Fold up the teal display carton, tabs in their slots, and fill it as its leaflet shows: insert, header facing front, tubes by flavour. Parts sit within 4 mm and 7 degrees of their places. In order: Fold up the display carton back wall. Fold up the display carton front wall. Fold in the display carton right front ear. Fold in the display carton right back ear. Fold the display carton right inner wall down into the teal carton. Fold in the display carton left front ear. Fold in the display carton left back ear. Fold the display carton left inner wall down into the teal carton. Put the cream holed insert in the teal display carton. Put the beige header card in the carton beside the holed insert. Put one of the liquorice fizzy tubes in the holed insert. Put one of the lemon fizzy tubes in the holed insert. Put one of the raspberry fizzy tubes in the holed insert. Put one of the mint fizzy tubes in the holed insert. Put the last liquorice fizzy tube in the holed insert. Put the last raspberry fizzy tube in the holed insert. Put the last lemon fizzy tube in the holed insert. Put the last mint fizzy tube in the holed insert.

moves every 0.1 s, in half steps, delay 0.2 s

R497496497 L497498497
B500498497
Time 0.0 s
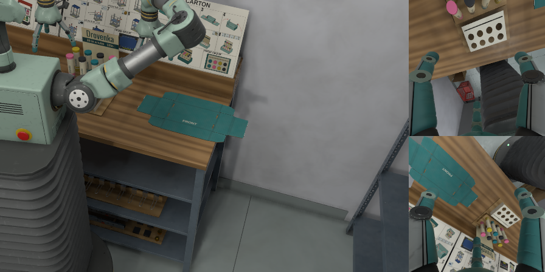C542 R472718599500600500400500504143t500418647i571541647m429541647e504653536 L378726619500600500600500496142t500582647i571459647m429459647e309671602

B502491488
B504482476
B505472464
R514504498 B506463453
L514498496 B507455442
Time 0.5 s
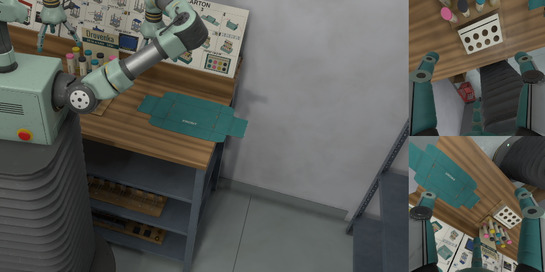C542 R485718593501600500401501511143t500418647i571541647m429541647e512653529 L393726620501600500599499489142t500582647i571459647m429459647e321671607

B508448434
B508443427
B508439422
B507437418
B508436417
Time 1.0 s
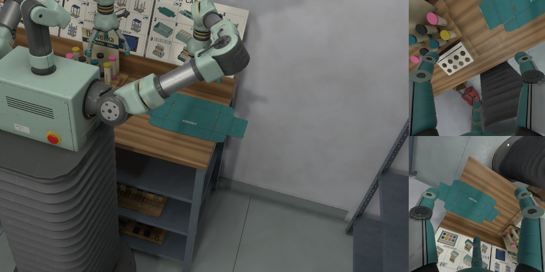C542 R528718568500600500406500533143t500418647i571541647m429541647e540653498 L443726615500600500594500467142t500582647i571459647m429459647e373671618

B508437418
B508439422
B508442427
B508448433
B507455441
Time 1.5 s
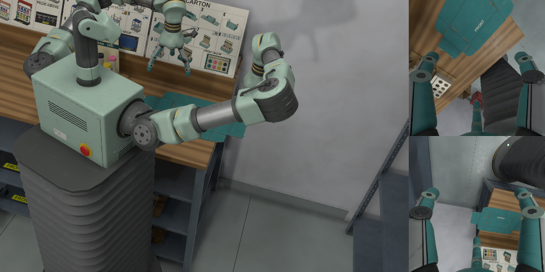C542 R571719524500600500418499558143t500418647i571541647m429541647e563653454 L503726592499600500582501442142t500582647i571459647m429459647e436671615

B505463451
B504471463
B503480474
B502490487
hold
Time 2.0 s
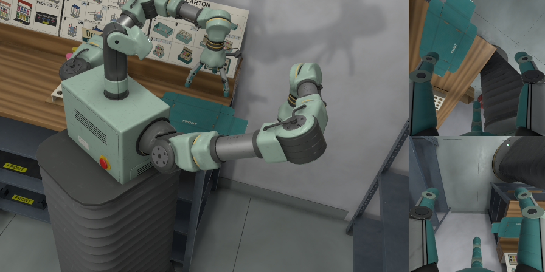C542 R589718493500600500429500570143t500418647i571541647m429541647e570653426 L533726571500600500571501430142t500582647i571459647m429459647e469671606

hold
hold
hold
hold
hold
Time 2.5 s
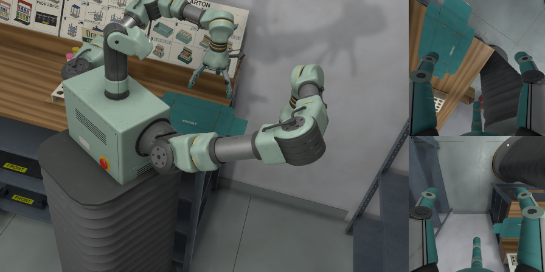C542 R589718494500600500429500570143t500418647i571541647m429541647e570653425 L533726572500600500571500430142t500582647i571459647m429459647e471671606

hold
hold
hold
R494498502 L494500502
R497508499e504512505 L497508499e506512498
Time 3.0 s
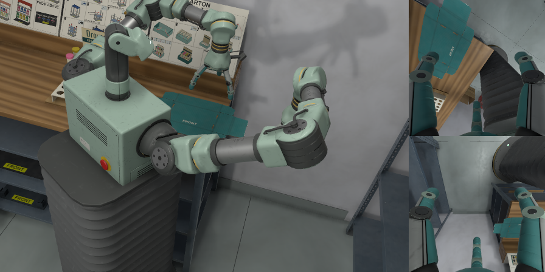C542 R589718493500600500429500571143t500418647i571541647m429541647e571653425 L533726572500600500571500430142t500582647i571459647m429459647e472671606

R498522496e503526503 L498522496e506526498
R498540496e504542505 L498540496e504544498
R497554499e505550507 L497554499e503556501
R496556502e505552507 L496556502e503556501
R494550502e502550506 L494552502e502552499
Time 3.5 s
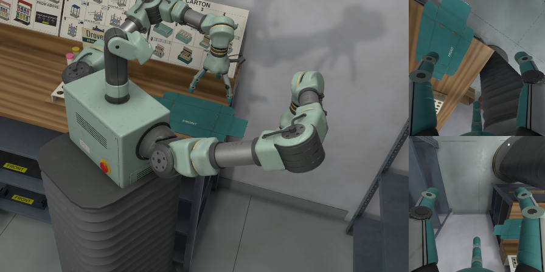C542 R590727493500600500429500571143t500418647i571541647m429541647e571660425 L534734571500600500571500430142t500582647i571459647m429459647e472677606

R496544502e501550506 L496546500e502550499
R496546500e500550504 L496546500e504552498
R497546499e502550506 L497544499e504552498
R497546499e502550506 L497546499e504552498
R497546499e502550506 L497548499e504552498
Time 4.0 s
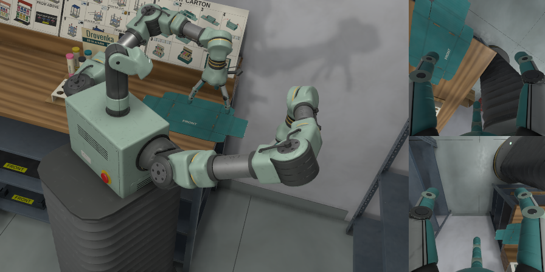C542 R589737493500600500429500570143t500418647i571541647m429541647e571671425 L533745572500600500571500430142t500582647i571459647m429459647e472689606

R496546500e502550506 L496548500e504552498
R496542500e502548506 L496544500e502550499
R496534500e500544504 L496534500e501542497
R497520499e498530505 L496522500e502530495
hold
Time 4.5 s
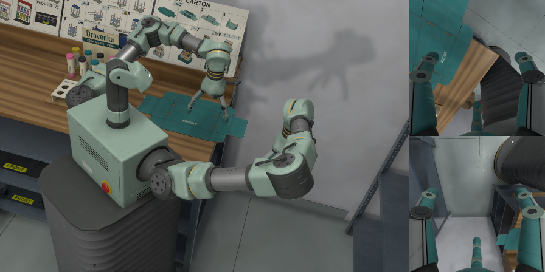C542 R589748493500600500429500570143t500418647i571541647m429541647e571682425 L533755571500600500571500430142t500582647i571459647m429459647e472700606

hold
hold
hold
L498500501
hold
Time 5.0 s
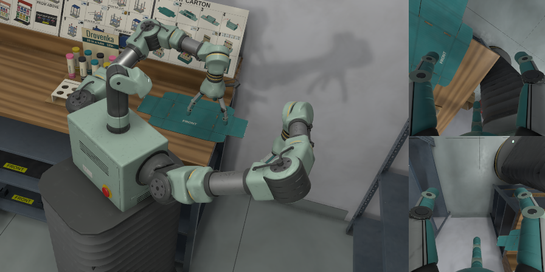C542 R590749493500600500429500570143t500418647i571541647m429541647e570684425 L533756571500600500571500430142t500582647i571459647m429459647e472701605

hold
R496498495502502499500
R499496487502504499500
R502496480504508500500
R502496471504510500500
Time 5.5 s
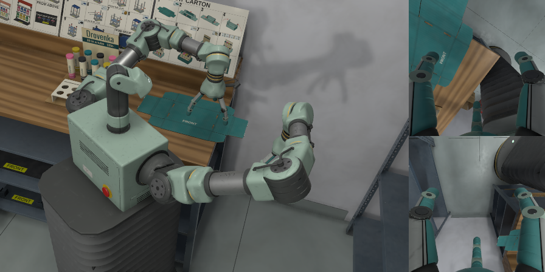C542 R590749492500600501430499571143t500418647i571541647m429541647e570684424 L533756572500600500571500430142t500582647i571459647m429459647e472701605

R502498464507514501500
R502500460510516502500
R502502455512518503500
R499508452512520503500
R495512454513520505500e491554443
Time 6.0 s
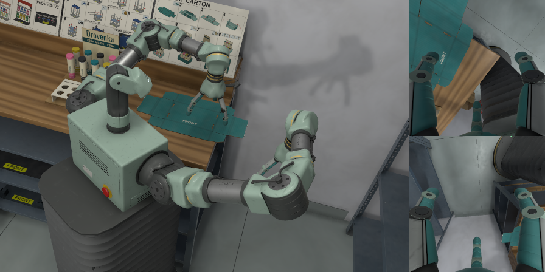C542 R591749485499600507438493578143t500418647i571541647m429541647e569691413 L533756571500600500571500430142t500582647i571459647m429459647e472701605

R493518459514518507500e491562445
R490524467517516508500e496572450
R486530478517516510500e502588455
R480534489518514512500e506596465
R476536504519510514500e512602477
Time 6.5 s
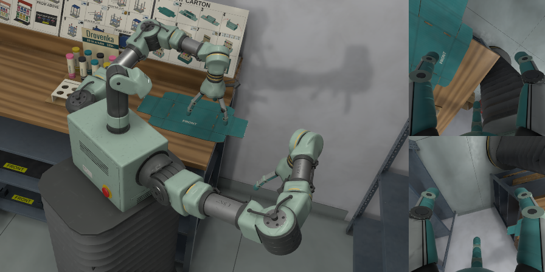C542 R590755476495597522451478585143t500418647i571541647m429541647e567707400 L533756571500600500571500430142t500582647i571459647m429459647e472701605

R472536516521504513500e516602491
R469532533521500513500e524604505
R463528546518496512500e530602520
R459524557518494512500
R457518567517490508500
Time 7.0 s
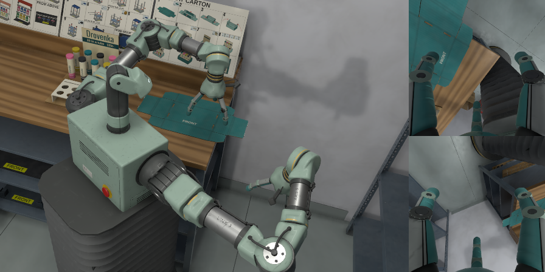C542 R583762483485592537456461581143t500418647i571541647m429541647e571731398 L533756571500600500571500430142t500582647i571459647m429459647e472701605

R454510575516486506500
R450500581514482503500e548572586
R449490583512482502500e548554590
R448484581510480498500e546538596
R447478578509480496500e541524595
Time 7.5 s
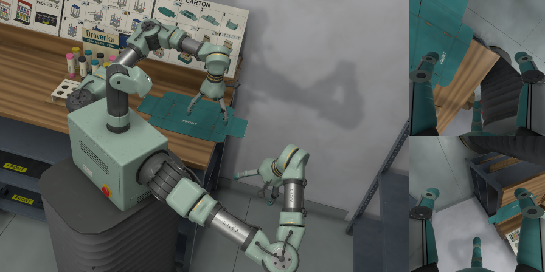C542 R573764501477587544449451571143t500418647i571541647m429541647e580748413 L533757572500600500571500430142t500582647i571459647m429459647e472702605

R446476571508480492500e537514595
R447474564507482491500e532504589
R449474559505482491500e527494588
R452474551505484491500
R457476542502486490500
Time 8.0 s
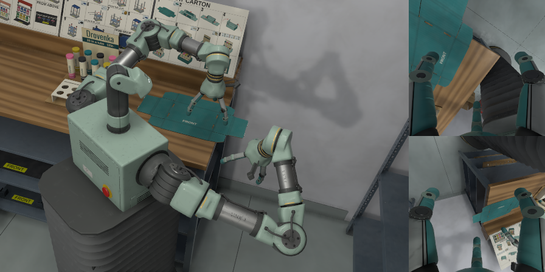C542 R563759515476586545437451561143t500418647i571541647m429541647e589751434 L533756572500600500571500430142t500582647i571459647m429459647e472701605

R464480533502488490500
R470482526500490491500
R476486519501492493500
R482488514502494495500
R488492507
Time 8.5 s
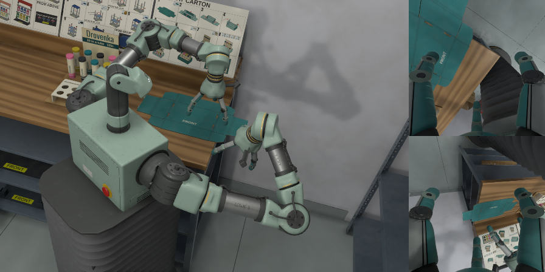C542 R556755522478587544429455554143t500418647i571541647m429541647e592747448 L533757572500600500571500430142t500582647i571459647m429459647e472701605

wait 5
R496496500
hold
hold
R496496500
hold
hold
hold
hold
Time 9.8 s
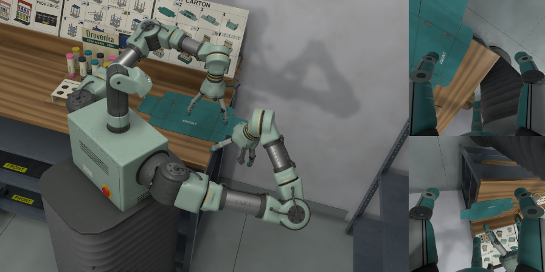C542 R554754523478587544428455552143t500418647i571541647m429541647e592747450 L533757572500600500571500430142t500582647i571459647m429459647e472701605

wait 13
Rt500507500i494496500m506496500 L496498506500494500500t500492500i493504500m507504500
Rt500512500i490494500m510494500 L494498516500486500500t500488500i489506500m511506500
Rt500511500i490495500m510495500 L494500531501472502500t500489500i490506500m510506500
Rt500509499i491495499m509495499 L492500541501462502500t500492500i491505500m509505500
Rt500506500i491495500m509495500 L493502549501456502500t500494500i490506500m510506500
Rt500505500i491494500m509494500 L491502550501456502500t500495500i490506500m510506500
Rt500505500i490494500m510494500 L492502552501454502500t500494500i491505500m509506500
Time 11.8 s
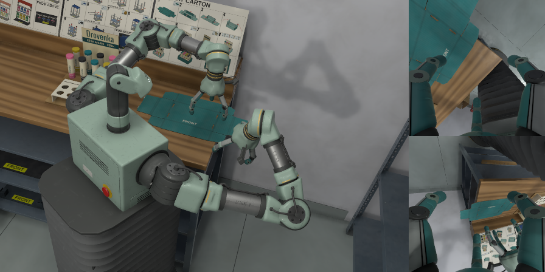C542 R554754523478587544428455552115t500434647i556532647m444532647e592747450 L533757578499600500584501446114t500567647i556468647m444468647e469702607

Rt500507500i490494500m510494500 L491500550501454502500t500493500i490506500m510506500
Rt500508500i490494500m510494500 L491500550501454502500t500492500i490506500m510506500
Rt500508500i490494498m510494498 L492502552501454502500t500492499i490506498m510505498
Rt500508500i490494494m510494494 L492502552501454502500t500492499i490506493m510506493
Rt500508500i490494490m510494490 L492502552501454502500t500491500i490506490m510506490
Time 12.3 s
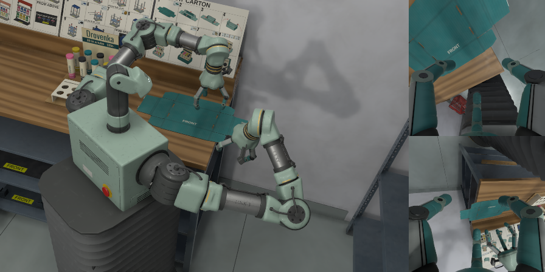C542 R554754523478587544428455552088t500443647i543524647m457524647e592747450 L531758588497600500597503476087t500557647i542476647m458476647e466703610

Rt500509500i490495488m510495488 L491502550501456502500t500491500i490505488m510505488
R494498502t500512494i496498494m504498494 L491502550503454501500t500488494i496502494m504502494
R487502516497502497500t500512491i497498496m503498496 L491502550503454501500t500488490i497501496m503501496
R477506536491502495500t500511488i499499498m501499498 L491502550501454502500t500489487
R465510561487504490500t500509494i496497497m504497497 L492502552501456502500t500491496i496503497m504503497
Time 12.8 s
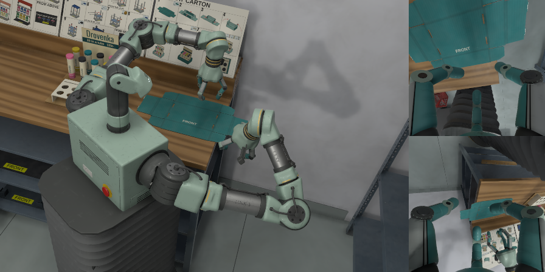C542 R554755524478587544428455553055t500461642i529517634m471517634e592747451 L530759601496600499599504515053t500538641i528483634m472483634e463705612

R455514578484504489500t500510500i488493494m512493494 L491502554501454502500t500491501i488507494m512507494
R451516587484506487500t500498502i500501500m500501500 L492502552501454502500t500502503i501500500m499500500
R451518587482506488500t500498497 L491502550501454502500t500502496
R452518584484506489500 L492502547501454502500t500503496
R452520584484506489500 L491504545501454502500
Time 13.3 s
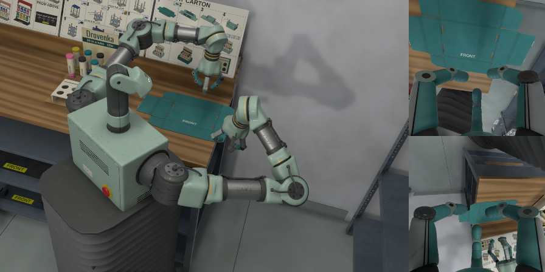C542 R545758540487593533427468560044t500468636i524514632m476514632e591741476 L529760613494600497587506549043t500532636i525486632m475486632e461707613

R453522583487504490500 L492508543501454502500t500500498
R453524583487504490500i501500500m499500500 L493512540502456504500t500500499
R453526583490504491500 L494516537502456504500
R453528583491504493500 L495518533503454501500
R455530583492504492500 L496520530503454501500
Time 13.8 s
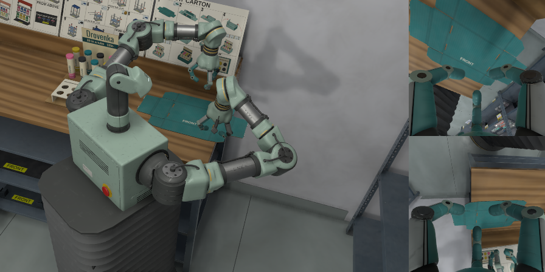C542 R536764557494597523427480565048t500468633i527516632m473516632e583736501 L528762622494600496567508574047t500532632i527484632m473484632e462709614

R454530581493502494500 L495522528503454501500
R456530580493502494500 L495524528501454502500e514532503
R455532578494502496500 L495524528501454502500
R457536577494504496500 L497524528501454502500
R458540575496502495500 L496524526501454502500
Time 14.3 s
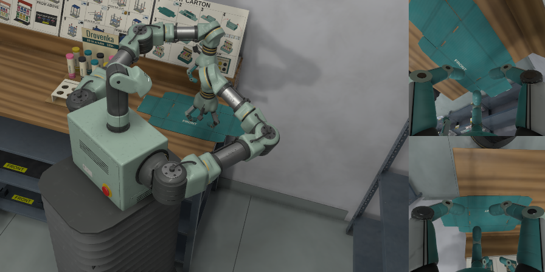C542 R526772578500599516428489568048t500468633i527516632m472516632e570735519 L527768630494600494533508594048t500532632i527484632m473484632e462714615

R464552568496502495500 L496524526501456502500
R468564557 L496524526501454502500
R477580538498502496500e461538530 L496524526502454504500
R486586523499502498500e474548516 L496524526502454504500
R493578509e488544503 L496524526502456504500
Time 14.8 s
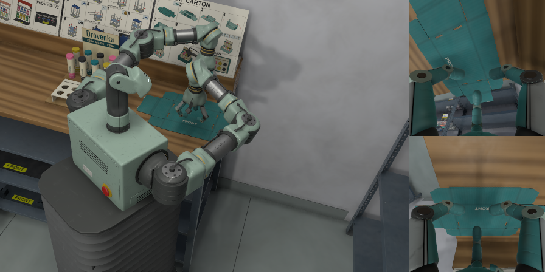C542 R518783592502599512429493570048t500468633i527516632m472516632e557740531 L526773637495600492501508600048t500532632i527484632m473484632e463719616

R496562502e493544499 L496524526503456501500
R498536496 L497528523503454501500
L495532524501454502500
L496544521501454502500
L500558520501454502500
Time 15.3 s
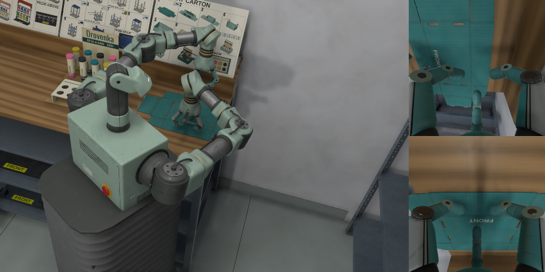C542 R517798595503599511429494570048t500468633i527516632m472516632e555747531 L526780643496600492466506594048t500532632i527484632m473484632e465724616

L501572517503454501500
L502576514501456502500
L501566508501466502500
R499498498 L502548504501476502500
L500524500502486499500
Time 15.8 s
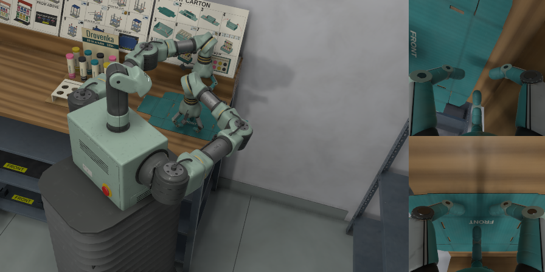C542 R517798595503599511429494570048t500468633i527516632m472516632e555747531 L526796648497599490433505574048t500532632i527484632m472484632e469735614

hold
hold
hold
hold
hold
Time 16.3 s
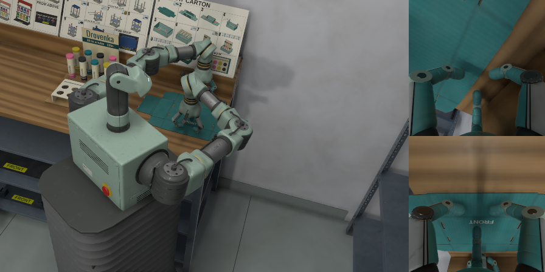C542 R517798595503599511429494570048t500468633i527516632m472516632e555747531 L526800649498600490429505570048t500532632i527484632m472484632e469737614

hold
R502496495 L497496493
R504496494 L495494489
hold
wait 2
L501510493501500502500
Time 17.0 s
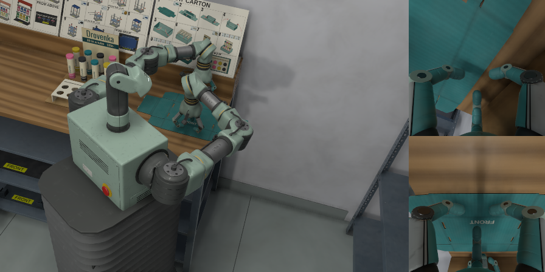C542 R517798594503599511429494570048t500468633i527516632m472516632e556747531 L526799648498600491429505570048t500532632i527484632m472484632e468737615

L503522492
L503530492
L499524494
L495512489
L493504483
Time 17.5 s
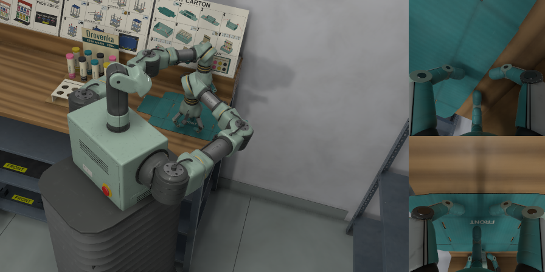C542 R517798594503599511429494570048t500468633i527516632m472516632e556747531 L527804648497600491429504570048t500532632i527484632m472484632e469739614

L490500478
L488498472
L484498468m500499501
L480498465
L481498467
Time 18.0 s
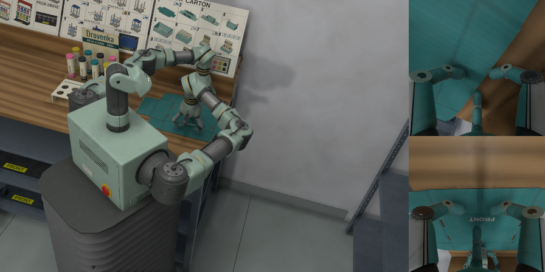C542 R517798594503599511429494570048t500468633i527516632m472516632e556747531 L525805644497600491429504570047t500532632i527484632m472485632e463740617

L485498470
L489498479
Lm500499501
L496494500
R500498500 L494492511500502500500
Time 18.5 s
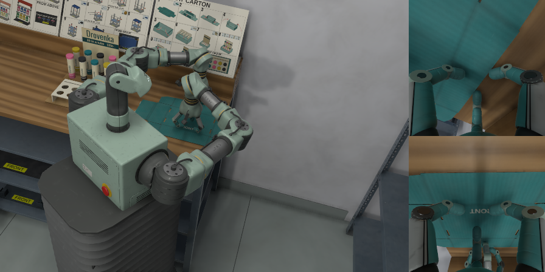C542 R517798594503599511429494570048t500468633i527516632m472516632e556747531 L522805639497600491429504570048t500532632i527484632m472484632e457740620

R497500508 L482488519500508500500m500499501
R494502520 L468484522500516500500
R490504528 L451482528500524500500m500500499
R490506528 L441480530501530497500m500501499
R495502518 L445482528501528497500
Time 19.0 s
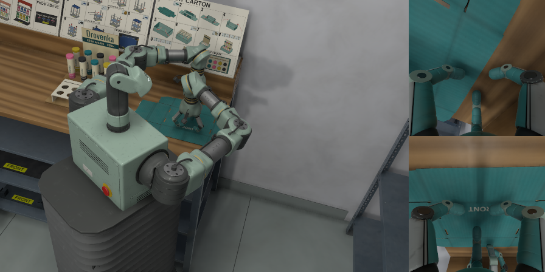C542 R516799598503599511429494570048t500468633i527516632m472516632e553747533 L517803644497600491435505576048t500532632i527484632m472483633e454738621

L460484519501522497500
L480490509
hold
R501498497
hold
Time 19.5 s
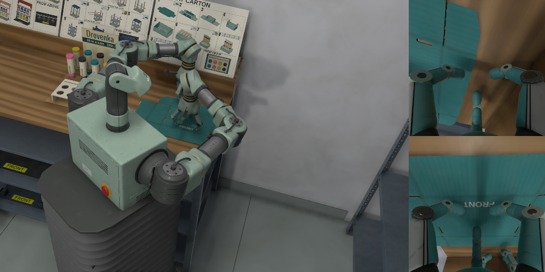C542 R516799600503599511429494570048t500468633i527516632m472516632e551747534 L509800648497600492447505584048t500532632i527484632m472484632e447736623

hold
hold
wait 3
L499498498
hold
hold
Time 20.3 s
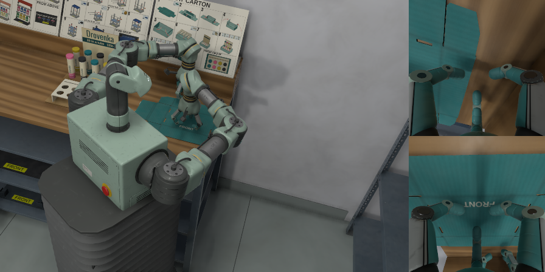C542 R516799600503599511429494570048t500468633i527516632m472516632e551747534 L509800648497600492446505584048t500532632i527484632m472484632e447736623

L500496496
hold
R501504493500498500500 L501498493
R505516487 L503504486
R508526483502498499500 L504508483500498500500
R508530488
R504524494
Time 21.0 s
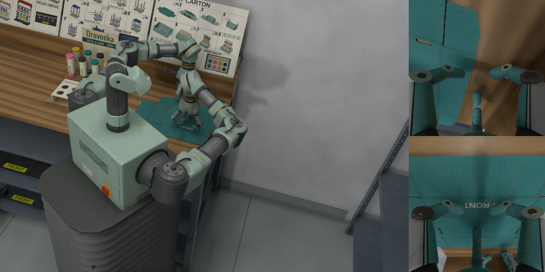C542 R516801599503599511428494570048t500468633i527516632m472516632e552749533 L510801648497600492447505584048t500532632i527484632m472484632e447737623

hold
hold
Rt500500501i500500502 L499498498
hold
hold
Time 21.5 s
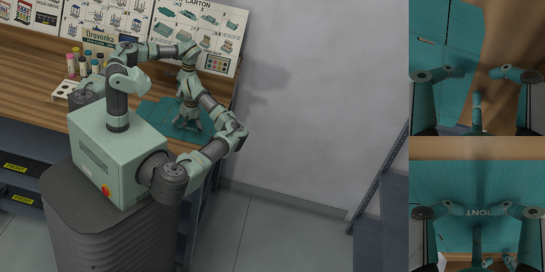C542 R517804599504599512428494569048t500468632i527516631m472516632e552751532 L510802647497600492446505584048t500532632i527484632m472484632e447737623

R498510496t500500502i500499503 L499508494
L498516490
Ri501499503 L496518486
R501512497500500500500 L496510486
Ri502500503 L495504483e494514501
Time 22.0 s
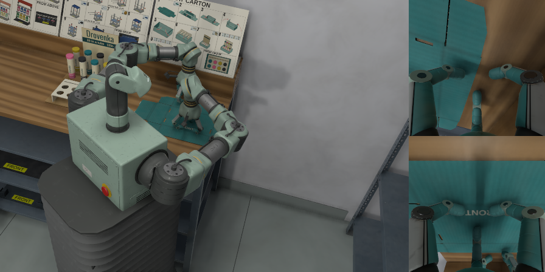C542 R517804599503599512428494569047t500469632i527516631m472516632e552751532 L509804645497600492446505584048t500532632i527484632m472484632e446739623

Rt500499502 L495500478
L496500480
Ri502500504 L497498484t500500501
Ri503500504 L498496490
Rt500499503 L499494492494502502500m503497501
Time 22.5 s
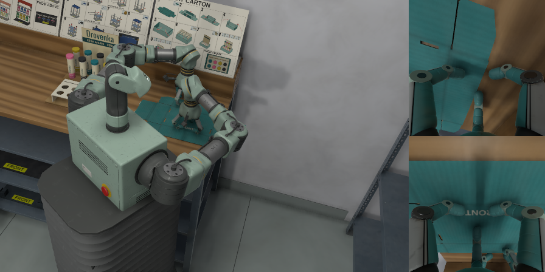C542 R517804599503599511428494569047t500469632i527516632m472516632e552751532 L509805643497600492445505584049t500532633i527484632m469488632e444740623

R501512497i503500504 L499490494488500498500m505495501
L499486494483500490500m506494500
L499484494478498479500m507494500
Ri504501504 L499486492475496472500m507493499
L500488489475494467500m507495499
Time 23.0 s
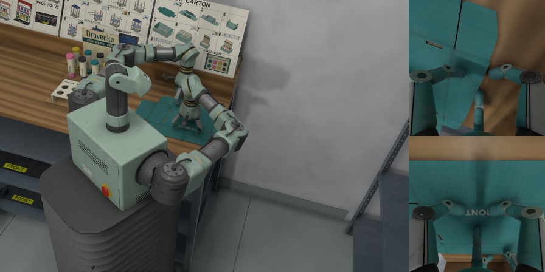C542 R517804599503599511428494569047t500469632i527515632m472516632e552751532 L509803643502599484445515582049t500532633i527484632m469488633e442741624

L502490488476492465500m507494499
L503492486479486472500m507494499
L503496486482482479500m507493499
Rt500499502i505501504
Ri505502504 L502500488493494494500m507492499
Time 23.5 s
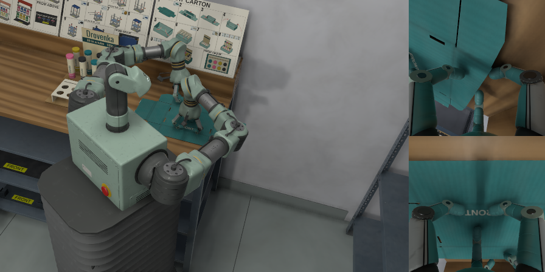C542 R517804599503599511428494569047t500468633i527515632m472516632e553751532 L509801642526592470444540572047t500532633i527484632m470488632e432747625

Lm507491499
Lm507491499
Lt500501499m508490499
Ri506502504 L501502487496500502500t500501500
Ri506502505 L502502484493490505500m508490500
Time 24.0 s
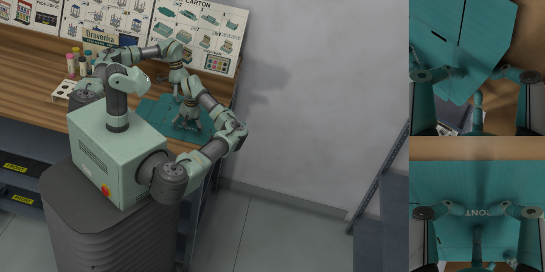C542 R517804599503599511428494569047t500468633i527515632m472516632e553751532 L509801642529591469442542570047t500531632i527484632m471486632e431748625

L504500479489478509500m508489500
Ri506503505 L505496476487468515500t500502501
R501514497500500500500 L506496478485468522500
R502514499494500502500t500500502 L507498486487474530500
R502516499486500504500i507504505 L508502494491482534500t500499500m509490499
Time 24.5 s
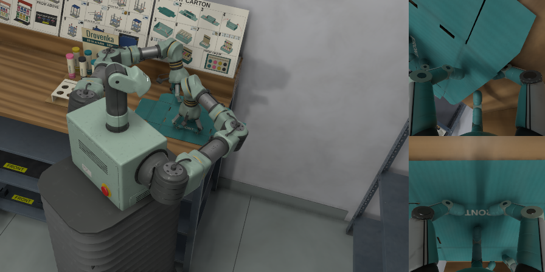C542 R517804598503599511428494569047t500468633i527515632m472516632e553751532 L509800641528591469427541555048t500532633i527484632m471485632e431747625

R502518499480498504500 L508496492495492535500
R501520497480498504500t500500502 L504486485498504531500m508494499
L499470472500518526500m508494500
R500518496494500501500 L493464459497530523500m506497501
Rt500500502m499500503 L491460443492536521500t500496497m505498502
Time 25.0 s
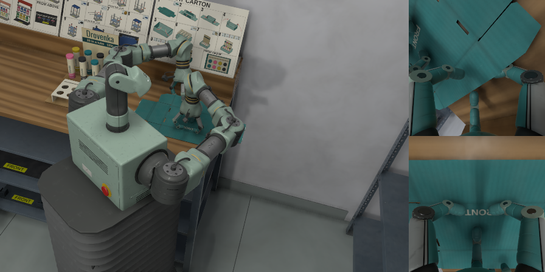C542 R517804598499600498428500569047t500469633i529514632m474515631e548748536 L509798640506594466417524551050t500535635i527484632m475479631e444742623

Ri504506504 L488466431486538519500t500495497
L486478423480530515500t500495497
Rm497501502 L484492422477520512500m505496504
L482512427476510510500t500501500m502495507
Ri501507504m496501502 L480524439478504510500t500502501m495498509
